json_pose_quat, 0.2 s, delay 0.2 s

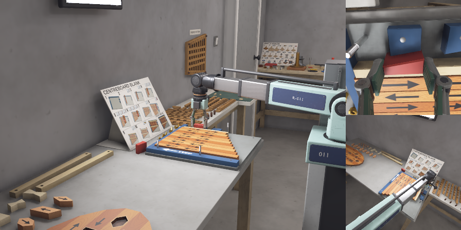R -134 -668 914, 0 0 -100, 1 100 0, 53. Base. Camera 1554 -31 1440, -88 -41 -26, -42 91 0
{"arm": {"position": [-0.134, -0.668, 0.914], "rotation": [0.002, 0.005, 1.000, 0.000], "gripper": 0.053}, "base": [0.000, 0.000, 0.000]}

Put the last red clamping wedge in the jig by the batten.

{"arm": {"position": [-0.134, -0.668, 0.915], "gripper": 0.064}}
